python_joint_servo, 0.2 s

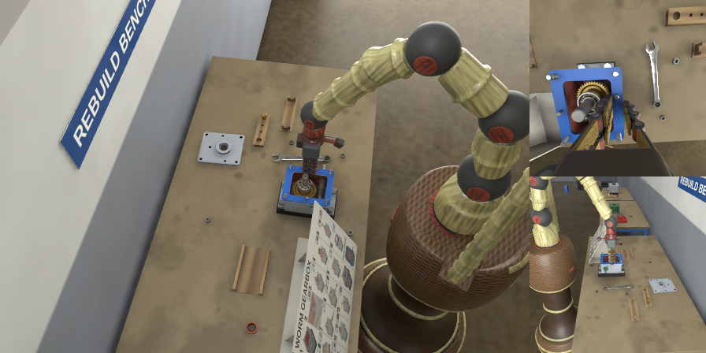R joints -7 7 41 102 -1 30 -15, 499 52 137, 1 -1 -100, 38 -92 1, 21. Torso joints 328. Base. Camera 112 830 1465, 32 -43 -85, -84 -55 -4
arm.servo_j([-0.114, 0.122, 0.709, 1.780, -0.017, 0.518, -0.264])
arm.gripper.move(0.021)
torso.move(0.328)
base.move(0.000, 0.000, 0.000)

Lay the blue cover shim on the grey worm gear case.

arm.servo_j([-0.114, 0.126, 0.711, 1.778, -0.019, 0.515, -0.254])
arm.gripper.move(0.036)
